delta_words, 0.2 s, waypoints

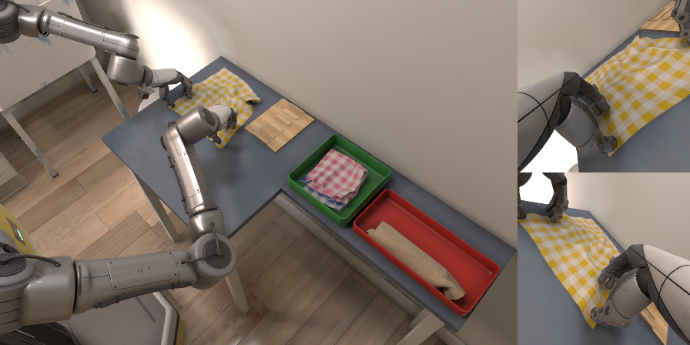R -182 937 791, 2 99 12, 33 -12 94, 42, tips 14 22 134, 25 80 135, 6 80 135, -11 81 131. L -331 949 951, 11 99 5, -79 12 -61, 44, tips 14 -20 134, 25 -80 135, 7 -80 135, -11 -81 131. Base. Camera 968, -6 83 56, 100 7 0

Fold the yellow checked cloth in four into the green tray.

R right 4 down 3 tipnear 2 cw 9 tipleft 1 open 2t500499500i500501500m500501500r500502500 L right 1 down 2 away 1 tipnear 1 ccw 1 tipleft 1 open 3t500503501i500499500m500499500r500499500 B500500500
